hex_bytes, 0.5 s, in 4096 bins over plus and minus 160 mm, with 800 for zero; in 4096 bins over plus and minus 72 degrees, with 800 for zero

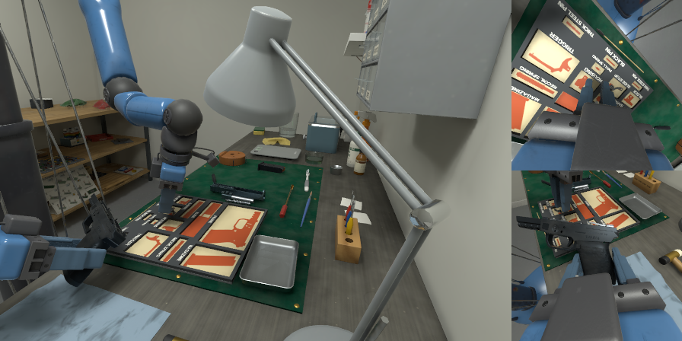R -261 294 380, 59 48 65, 79 -16 -59, 55. L -202 317 602, -25 96 9, -23 -15 96, 18. Base. Camera 374, 2 34 94, 100 -5 0

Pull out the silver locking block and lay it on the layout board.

81A80080A80D8407E583D9106257077869A14D0EA7800800800
